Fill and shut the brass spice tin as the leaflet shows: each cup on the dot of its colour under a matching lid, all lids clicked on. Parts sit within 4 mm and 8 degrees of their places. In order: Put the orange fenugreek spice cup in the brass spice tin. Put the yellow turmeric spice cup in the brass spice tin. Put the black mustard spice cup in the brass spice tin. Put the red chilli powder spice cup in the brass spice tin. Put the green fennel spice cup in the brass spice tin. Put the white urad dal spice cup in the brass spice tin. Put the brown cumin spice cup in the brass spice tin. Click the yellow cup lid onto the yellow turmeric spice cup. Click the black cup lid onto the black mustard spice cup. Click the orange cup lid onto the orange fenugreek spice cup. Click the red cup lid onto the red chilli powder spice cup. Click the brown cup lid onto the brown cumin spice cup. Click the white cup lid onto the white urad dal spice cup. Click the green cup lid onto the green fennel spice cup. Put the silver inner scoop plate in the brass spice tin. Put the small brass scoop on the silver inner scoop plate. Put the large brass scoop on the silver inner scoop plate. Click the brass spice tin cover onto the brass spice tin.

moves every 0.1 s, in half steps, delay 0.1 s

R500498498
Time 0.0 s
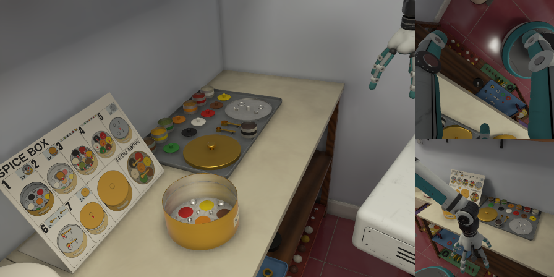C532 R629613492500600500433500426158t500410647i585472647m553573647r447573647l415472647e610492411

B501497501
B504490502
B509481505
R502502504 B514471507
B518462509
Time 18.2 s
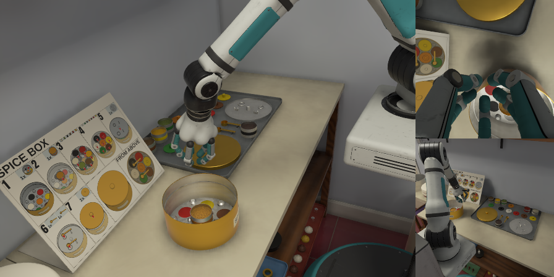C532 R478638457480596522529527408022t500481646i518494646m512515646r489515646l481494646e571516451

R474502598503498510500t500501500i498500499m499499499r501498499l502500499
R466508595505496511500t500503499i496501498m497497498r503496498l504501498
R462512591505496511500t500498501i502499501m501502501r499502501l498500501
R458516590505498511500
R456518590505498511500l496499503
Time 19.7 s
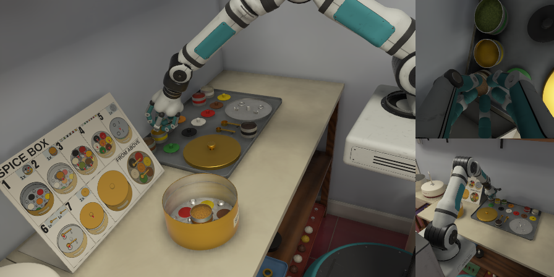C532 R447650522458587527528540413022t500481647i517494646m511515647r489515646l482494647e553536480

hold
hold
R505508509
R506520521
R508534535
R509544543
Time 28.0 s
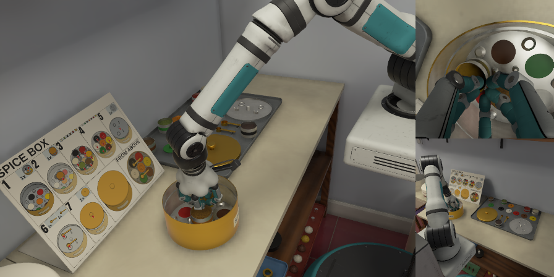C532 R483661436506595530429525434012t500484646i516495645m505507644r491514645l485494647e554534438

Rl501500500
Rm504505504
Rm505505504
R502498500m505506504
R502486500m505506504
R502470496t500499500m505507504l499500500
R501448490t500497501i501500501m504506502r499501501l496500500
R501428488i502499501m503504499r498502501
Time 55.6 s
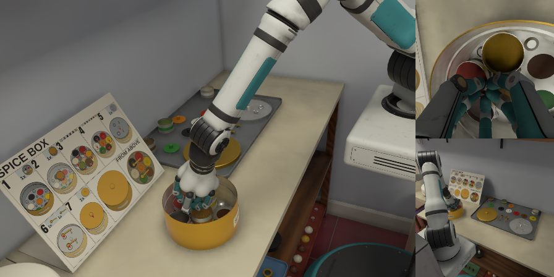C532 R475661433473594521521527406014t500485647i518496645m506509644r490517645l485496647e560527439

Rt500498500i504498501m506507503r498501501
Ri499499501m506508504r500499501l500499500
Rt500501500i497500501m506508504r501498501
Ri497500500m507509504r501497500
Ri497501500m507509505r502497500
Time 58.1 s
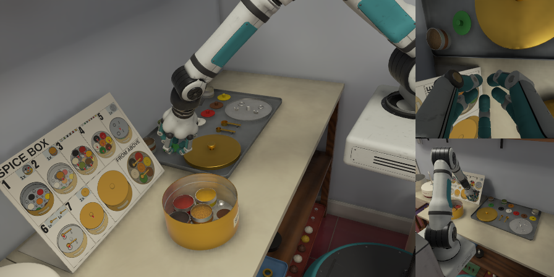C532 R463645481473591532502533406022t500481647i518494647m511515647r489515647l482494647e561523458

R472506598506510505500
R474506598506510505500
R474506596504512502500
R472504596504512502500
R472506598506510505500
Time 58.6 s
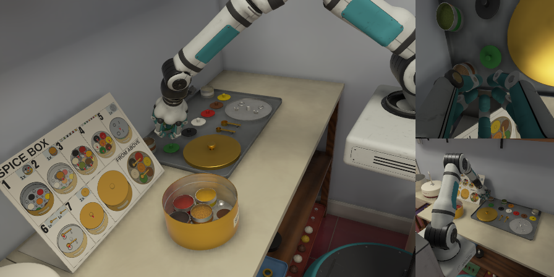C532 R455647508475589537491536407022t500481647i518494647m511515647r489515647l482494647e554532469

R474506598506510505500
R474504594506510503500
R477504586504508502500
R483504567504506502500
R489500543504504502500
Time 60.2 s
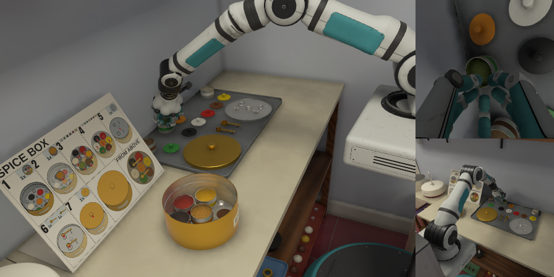C532 R450658545477587544481540410022t500481647i518494647m511515647r489515647l482494647e546550486

R504526504
R504518502
R504510500
hold
hold
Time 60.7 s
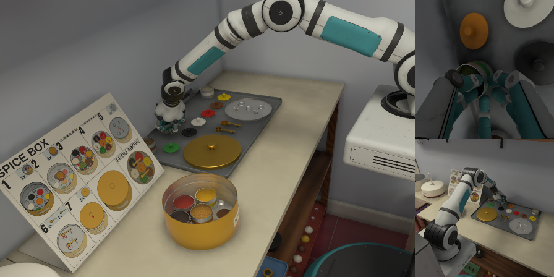C532 R450665545477587544481540410022t500481647i518494647m511515647r488515647l482494647e545554487

Rt500502500i497501500m499498500r502499500l502501500
Rt500505500i494502500m497495500r504496500l505502500
Rt500505500
Rt500505500m496495500r503495500l506502500
Rt500501500i499500499m496495499r500499499l506502499
Rm496495499l507502499
Rt500500499m496494500l503501498
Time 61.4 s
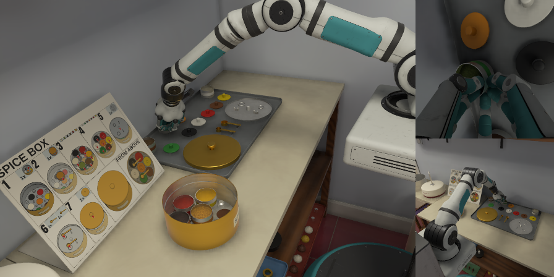C532 R450664545476587544481540410012t500485648i516496648m506509647r491513648l486495648e545554487

Rm496494502
Rt500503499i495501498m497496500r502497499l506503497
Rt500507497i491502495m496494493r505493496l510505495
Rt500510495i487503493m493490488r507490494l514507493
hold
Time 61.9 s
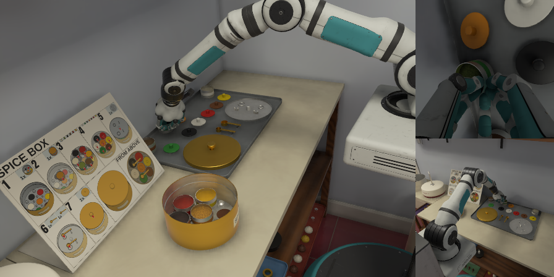C532 R450664545477587544481540410008t500486647i515497647m504506648r492512647l488495648e545554487

Ri488501494m495492493
Rm496494496r505490494l511507493
R504498502m496495496l511508493
hold
hold
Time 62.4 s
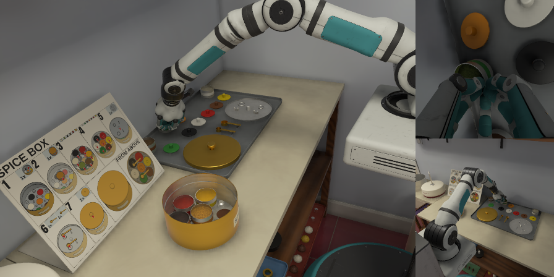C532 R450664545477587544481540410006t500487646i514498646m503504645r493512646l489495647e545554487

R502496500
Ri489499495l510508493
Ri489502494
hold
hold
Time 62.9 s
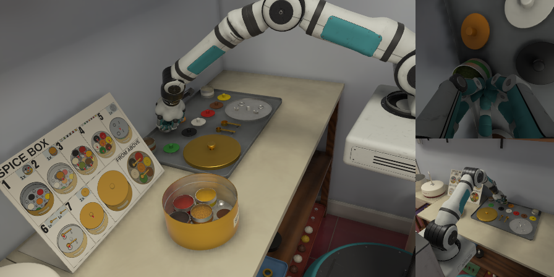C532 R450664545477587544481540410005t500488646i513497646m503505645r493512646l490496647e545554487

R502490500
R502478500
R504456500
R504436498500502500500
R507418495500506500500
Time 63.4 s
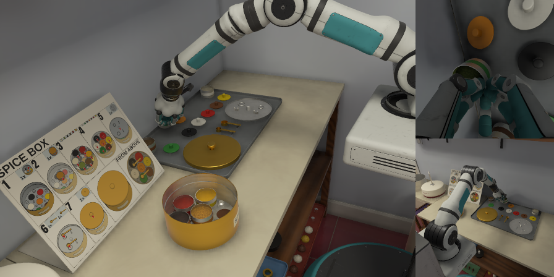C532 R450657545477587544481540411005t500488646i513498646m503505645r493512646l490496647e546551487

R512416483500512500500
R524430462498526500500
R536450442498540500500
R546470430496548498500m497494496r505491494
R548480425496552498500
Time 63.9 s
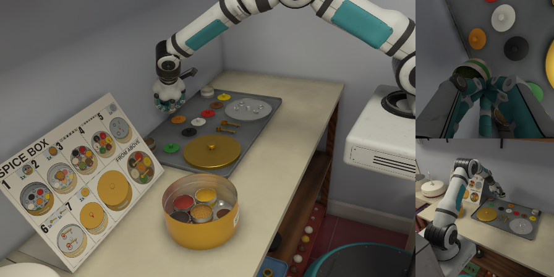C532 R456640535488587547460539417005t500488646i513498646m503505645r493512646l490496647e551539480

R550486425496554500500
R550486423496556500500
R550486423496556500500
R548486423496554500500
R550486425496554500500l508508494
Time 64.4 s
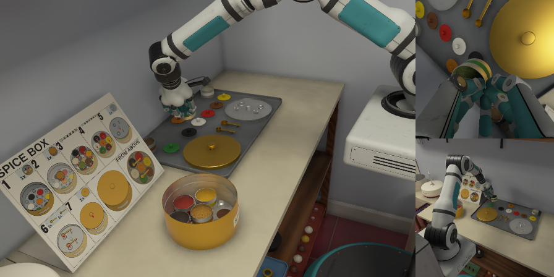C532 R470636514511589544424536446005t500488646i513498646m504505645r493512646l490496647e553534471

R550484425496556502500
R548486423496556502500
R546488424494556501500
R542490424496554502500
R538490422496554502500
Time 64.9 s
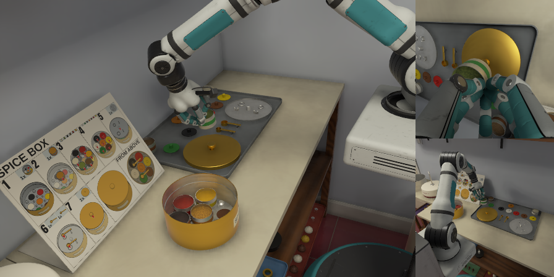C532 R483633493529591530406533490005t500488646i513498646m504505645r493512646l490497647e555530465

R531492419496556502500
R525494420498556502500
R521498420498554504500
R515500417498554504500
R509500416498556504500
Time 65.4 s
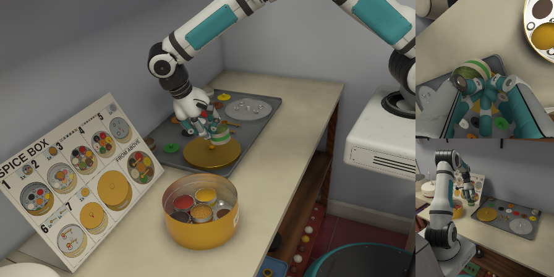C532 R490631470537592511412531537005t500488646i513498646m504505645r493512646l490497647e558527460

R503502416498556504500
R499506415498554504500
R493508413500554504500
R489508412500556504500
R487508412500554504500
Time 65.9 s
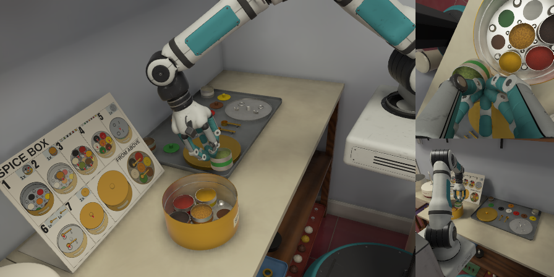C532 R489633446534594492441528576005t500488646i513498646m504505645r493512646l490497647e558526456

R487510416500552504500
R490508423500548504500
R494504445500534504500
R495502467500522502500
R500500484
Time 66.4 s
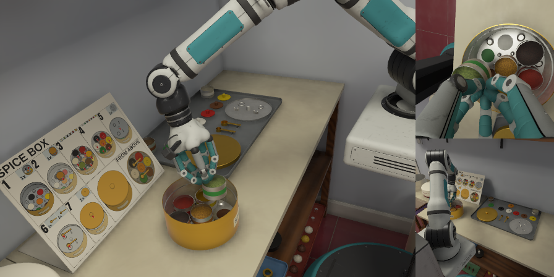C532 R486636426526595480476526593005t500488646i513498646m504505645r493512646l490497647e558526450

hold
hold
hold
R502506500502500500500
R502518500506500501500
R504536498510500499500t501506497m496493496
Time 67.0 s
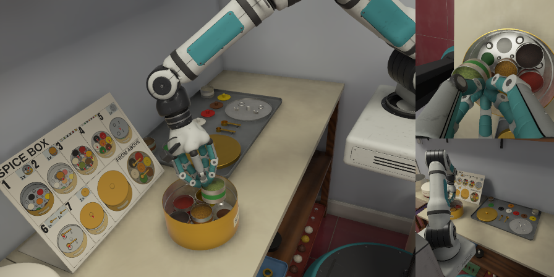C532 R485636425525595480478526594005t500488646i513498646m504505645r493512646l490497647e558527449

R507550495514500498500
R511556491510500499500
R515552490504500500500
R513546495
R506540497t501506497l507508495
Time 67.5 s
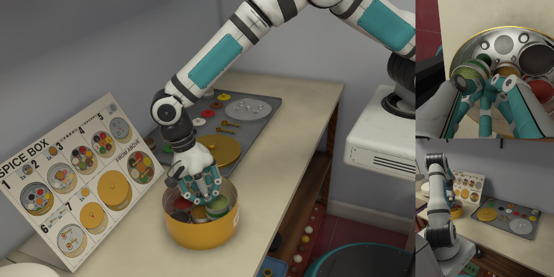C532 R487650423527596488479518596005t500488646i513498646m504505645r493512646l490497647e554532446

R504534498t501506497
R504528500t501506497
R502520500t501506497
R502514500t501504497i492501496m497495496r503493496l506506496
Rt500501499i497500499m499498499r501498499l502502499
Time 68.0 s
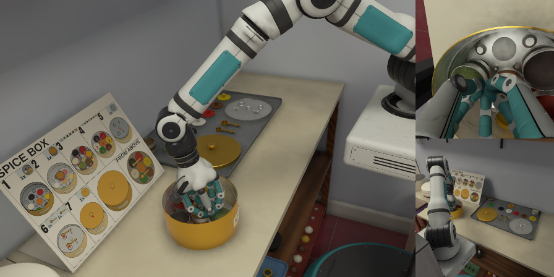C532 R488659423526596488479518596005t500488646i513498646m504505645r493512646l490497647e551536445

Rt500499500i501500500m501500500r500501500l499500500
R504502500m501501500
Rt500499500i502500501r500500499
Ri502499501m501501500r500500499l499500500
Rt500498499i505499501m502502500r499502499l497500499
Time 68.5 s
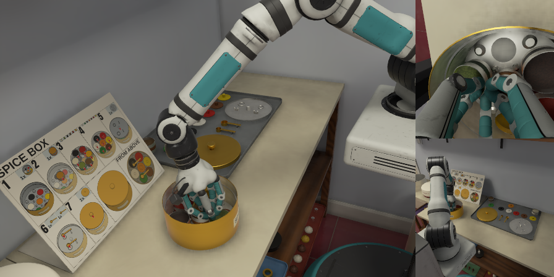C532 R488660423526596488479518596009t500486647i513498645m504507645r492514647l488496647e550537445

Rt500497500i507498501m503503501l496499500
Ri508499502r500501500
Ri508498502m502502500r500499500l498499500
Ri508499503m502502501
Ri508499503m502502501
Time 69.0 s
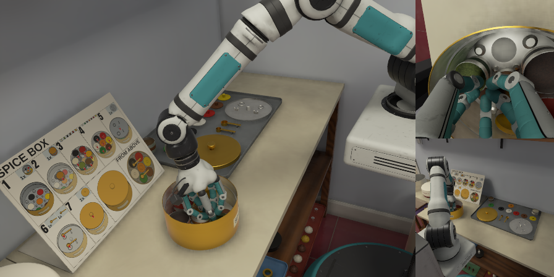C532 R488661423526596488479518596013t500483646i515496644m505508645r491515646l485495647e550537445

Ri508499503m502502501
Ri508499504m502502501
Ri509499504
Rm502502501
R502500500m502502501
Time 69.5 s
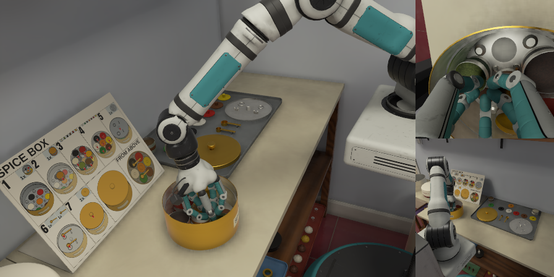C532 R488660423526596488479518596014t500483646i517496644m507509645r491514646l485495647e550537445

R502498500i509499504
R500488502i510498505m502502501
R500472504t500499500i510498504m502503501r499501500l498499500
R495446508t500498500i506497502m503504500l497499500
R491426513i496499498m502504500r498501500
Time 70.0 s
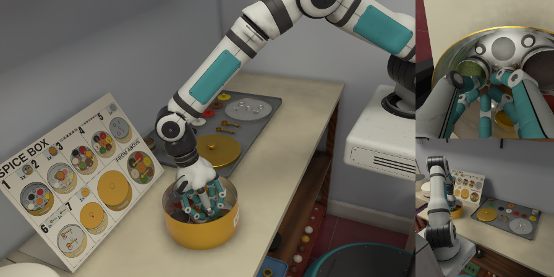C532 R487659423526596488479518596016t500483646i524495648m508511646r491514646l485495647e551536445

R489424527500506500500i492500498
R491436543500514498500m501502501r499500501
R499460568498524498500
R504484591496536498500
R509498604496542498500
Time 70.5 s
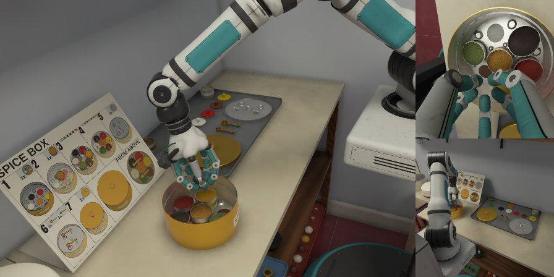C532 R485642431526596486486518597021t500481646i520494647m511515646r489515646l482494647e556529451

R511504608496544500500
R512504610496546500500
R512504610496546500500
R512504610496544500500
R511504608498544502500
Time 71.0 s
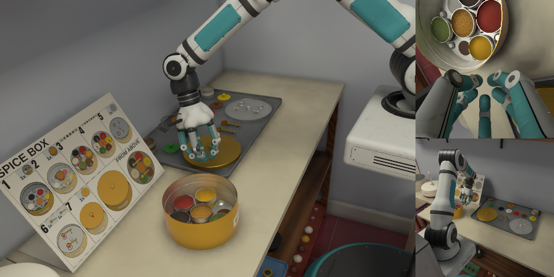C532 R487642462517594471531523592022t500481646i519494647m511516647r489515647l482494647e559525467

R511504608498546502500
R513502608496546502500
R510502610496544502500
R511504608498544502500
R513504608498544502500
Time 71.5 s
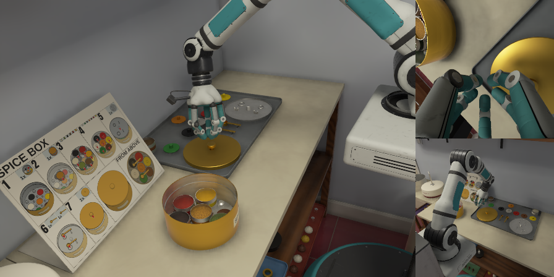C532 R489643492502593463566527570022t500481646i519494647m511516647r489515647l482494647e564526483

R513504608498546502500
R513504608498546504500
R511504608498544504500
R513504608498544504500
R513504608500546504500
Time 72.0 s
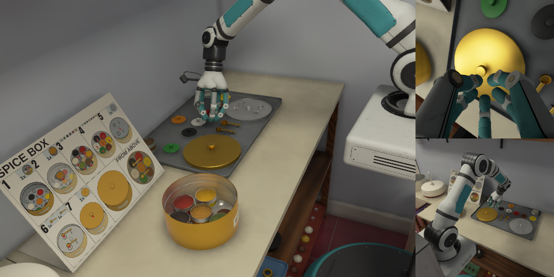C532 R491645522484592463589530534022t500481646i519494647m511516647r489515647l482494647e568529496

R511502606500546504500
R511504606500544504500
R511504606500546504500
R511504606499546506500
R511502606499546506500
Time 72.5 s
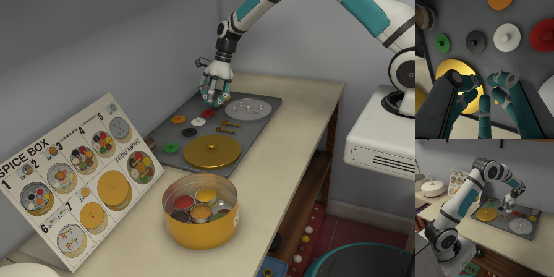C532 R493647552466590473594533493022t500481646i519494647m511516647r489515647l482494647e573534508

R511504606502546504500
R511504604502544504500
R509504604502544504500
R509504606504546504500
R509504604504546504500
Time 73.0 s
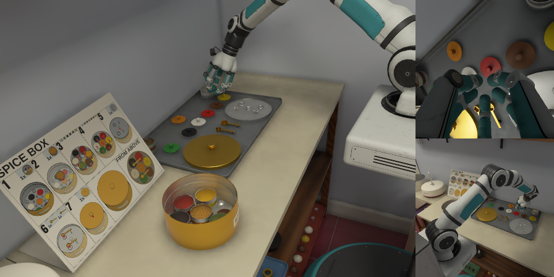C532 R495648582454588490581537454022t500481646i519494647m511516647r489515647l482494647e576542518

R510502596504542504500
R507502583504536504500
R504500559502526502500
R504500535502518502500
R502498514
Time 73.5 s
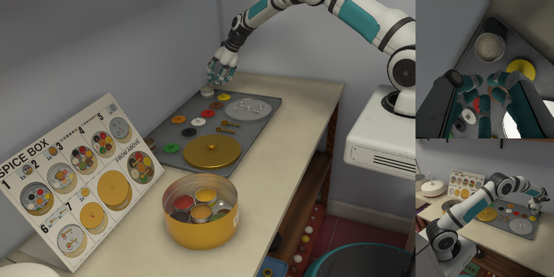C532 R496649606451587507560540430022t500481646i518494647m511516647r489515647l482494647e577551525

R502498502
hold
hold
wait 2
R500496496
hold
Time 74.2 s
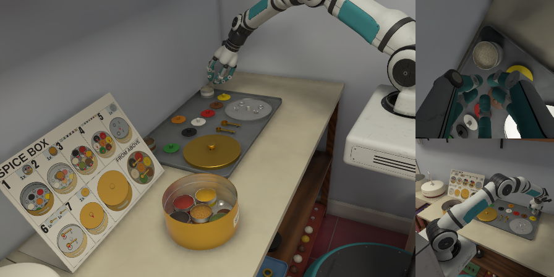C532 R497650609451586511556541428022t500481646i518494647m511516647r489515647l482494647e578551525

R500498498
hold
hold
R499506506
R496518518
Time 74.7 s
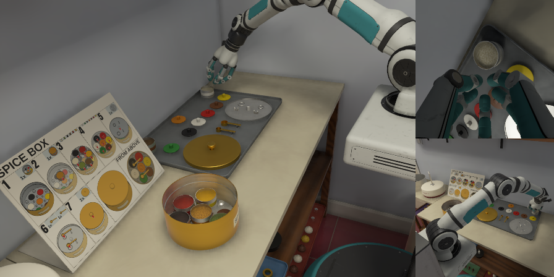C532 R496650609451586510556541428022t500481646i518494647m511516647r489515647l482494647e577551525

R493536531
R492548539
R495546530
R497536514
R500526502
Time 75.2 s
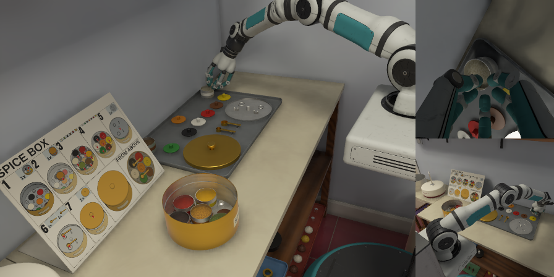C532 R494659616451587510556540428022t500481646i518494647m511516647r489515647l482494647e576567530

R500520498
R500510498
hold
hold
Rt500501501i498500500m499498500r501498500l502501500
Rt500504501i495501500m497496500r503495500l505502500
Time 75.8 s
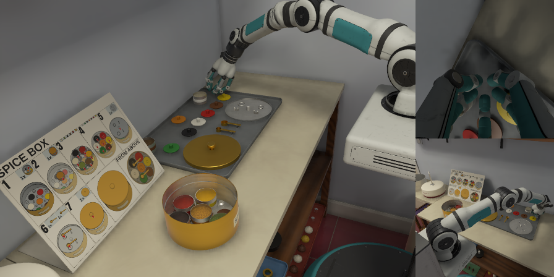C532 R494665617451586510556541428021t500481646i518494647m511516647r489515647l482494647e575571531

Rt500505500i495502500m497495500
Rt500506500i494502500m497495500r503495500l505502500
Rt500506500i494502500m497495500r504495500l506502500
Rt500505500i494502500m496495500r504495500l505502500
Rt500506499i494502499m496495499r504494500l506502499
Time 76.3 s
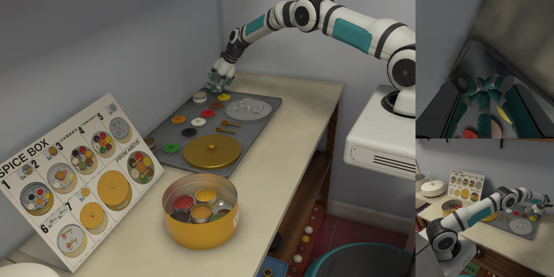C532 R494665617451586510556541428008t500488647i512496648m508510648r493510648l488496648e575571531

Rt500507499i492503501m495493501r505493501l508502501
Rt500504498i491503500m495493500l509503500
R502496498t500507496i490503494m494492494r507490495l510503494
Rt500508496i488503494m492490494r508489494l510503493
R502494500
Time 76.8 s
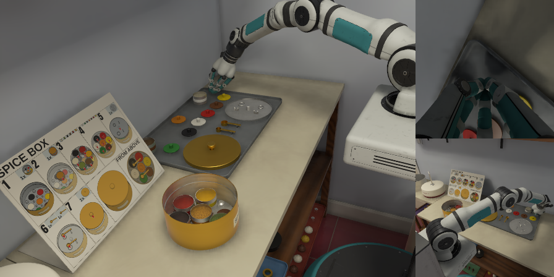C532 R494664617451586510556541428003t500490648i509497651m506508650r495507651l490496650e575570531

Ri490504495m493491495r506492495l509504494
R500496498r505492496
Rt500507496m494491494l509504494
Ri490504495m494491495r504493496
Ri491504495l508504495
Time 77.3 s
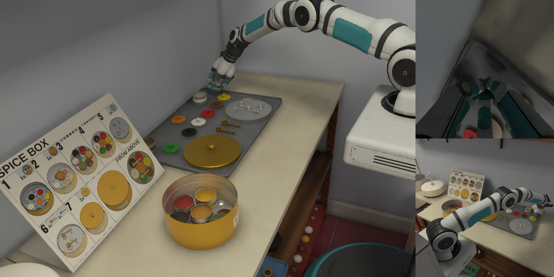C532 R494664618451586510556541428002t500491648i510497651m507508651r496505650l489496649e575570531

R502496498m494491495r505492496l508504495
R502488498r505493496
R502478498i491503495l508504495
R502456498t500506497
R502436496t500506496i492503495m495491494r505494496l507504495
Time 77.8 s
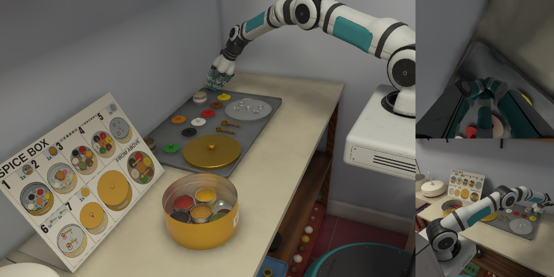C532 R494661618451586511556541428001t500491648i510497651m507508651r497504650l489496649e575569531

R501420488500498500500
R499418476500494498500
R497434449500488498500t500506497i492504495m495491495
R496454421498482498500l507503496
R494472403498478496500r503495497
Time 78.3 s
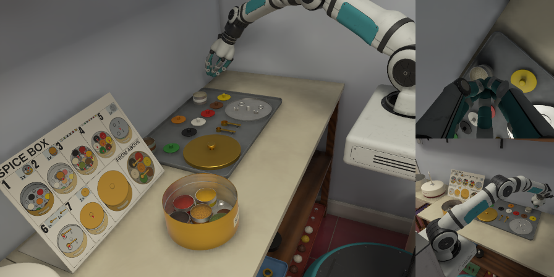C532 R494642609451587508561540432000t500490648i511497650m508508650r498503649l488496648e577553526

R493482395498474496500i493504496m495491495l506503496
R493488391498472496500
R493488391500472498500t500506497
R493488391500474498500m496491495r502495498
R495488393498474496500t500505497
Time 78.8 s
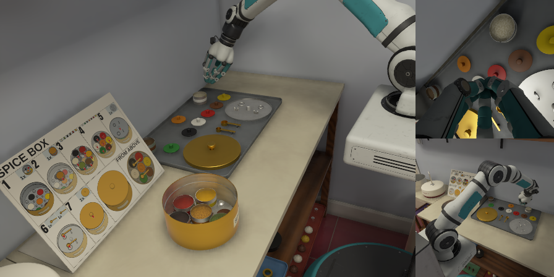C532 R491638580453588496577539449000t500490648i511496650m509508650r498502649l488496648e577536514

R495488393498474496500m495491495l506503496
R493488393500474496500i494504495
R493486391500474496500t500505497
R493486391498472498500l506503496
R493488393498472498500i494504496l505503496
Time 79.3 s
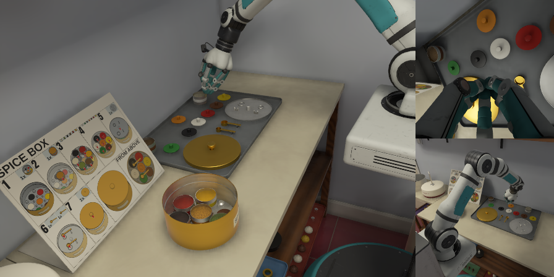C532 R490635550458590486588536469000t500490647i511496649m509508650r498502649l487496648e578524501

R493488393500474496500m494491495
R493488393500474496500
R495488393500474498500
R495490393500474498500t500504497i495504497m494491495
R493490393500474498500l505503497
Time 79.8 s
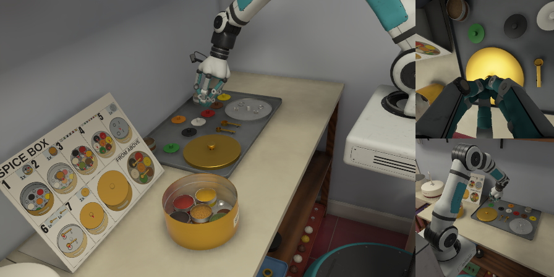C532 R488632520465591477594534492000t500490647i511496649m508508650r498502649l487497647e578517488

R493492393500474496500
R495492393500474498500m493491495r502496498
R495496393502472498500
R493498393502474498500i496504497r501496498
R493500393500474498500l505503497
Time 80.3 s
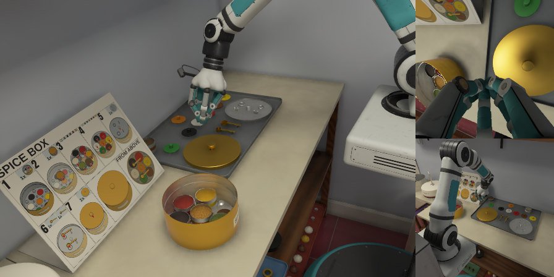C532 R486631489474592472593531517000t500490647i511496649m508508651r498502649l487497647e578513477

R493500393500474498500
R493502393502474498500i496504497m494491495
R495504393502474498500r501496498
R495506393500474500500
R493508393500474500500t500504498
